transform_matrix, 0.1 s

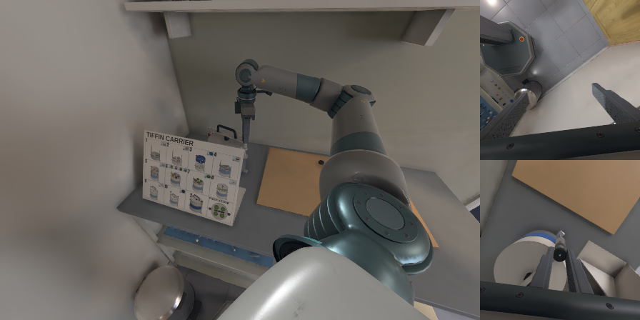R 514 -489 1067, 0 0 -100, -77 64 0, 24. L 198 554 1193, 0 0 -100, 0 100 0, 128. Base. Head -45 41. Camera 112 -59 1460, 53 -53 -66, -70 -71 0
right matrix: -0.642 -0.767 0.003 0.514 -0.767 0.642 0.001 -0.489 -0.003 -0.002 -1.000 1.067; gripper: 0.024
left matrix: -1.000 -0.001 -0.002 0.198 -0.001 1.000 -0.001 0.554 0.002 -0.001 -1.000 1.193; gripper: 0.128
base: 0.000 0.000 0.000
head: -0.778 0.722

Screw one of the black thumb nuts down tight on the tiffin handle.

right matrix: -0.642 -0.767 0.002 0.513 -0.767 0.642 0.001 -0.489 -0.002 0.000 -1.000 1.067; gripper: 0.035
left matrix: -1.000 -0.001 -0.001 0.198 -0.001 1.000 0.001 0.554 0.001 0.001 -1.000 1.194
